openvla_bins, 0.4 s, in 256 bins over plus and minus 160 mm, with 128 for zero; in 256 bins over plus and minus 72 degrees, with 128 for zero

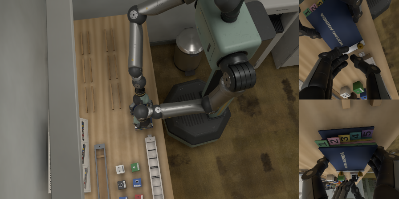R -46 72 1807, 5 72 69, 99 -13 7, 99, tips 0 -59 145, 23 55 147, 0 57 147, -23 57 146. L -38 142 1727, 2 33 94, 89 43 -17, 3, tips 0 11 145, 23 -9 147, 0 -9 146, -23 -10 147. Base. Camera 1758, -1 -33 -94

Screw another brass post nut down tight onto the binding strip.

128 128 128 128 128 128 169 128 128 128 128 128 128 128 128 128 128 128 128 135 127 127 126 100 51 7 128 128 128 128 128 128 128 128 128 128 128 128 128 128 128
